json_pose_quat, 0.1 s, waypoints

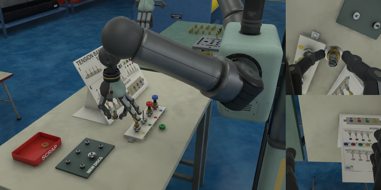R 528 -399 304, 0 0 -100, 0 100 0, 126, tips 0 -75 145, 23 74 147, 0 74 147, -23 74 147. L 486 143 118, -3 0 -100, 98 20 -3, 25, tips 0 23 145, 23 -89 140, 0 -21 146, -23 -87 140. Base. Camera 89 1028 701, 27 -84 -46, -95 -30 -1
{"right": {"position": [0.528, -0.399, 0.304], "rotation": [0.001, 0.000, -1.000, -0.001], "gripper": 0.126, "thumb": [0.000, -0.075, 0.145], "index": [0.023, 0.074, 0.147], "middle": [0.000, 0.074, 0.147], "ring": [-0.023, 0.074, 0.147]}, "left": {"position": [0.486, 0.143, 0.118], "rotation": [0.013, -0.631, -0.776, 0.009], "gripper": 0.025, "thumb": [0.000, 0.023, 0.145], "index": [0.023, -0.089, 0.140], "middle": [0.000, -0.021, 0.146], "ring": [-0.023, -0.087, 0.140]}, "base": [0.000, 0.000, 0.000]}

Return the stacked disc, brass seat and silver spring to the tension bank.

{"left": {"position": [0.464, 0.099, 0.117], "rotation": [0.011, -0.643, -0.766, 0.011], "gripper": 0.011, "thumb": [0.000, 0.019, 0.143], "index": [0.023, -0.093, 0.137], "middle": [0.000, -0.014, 0.144]}}
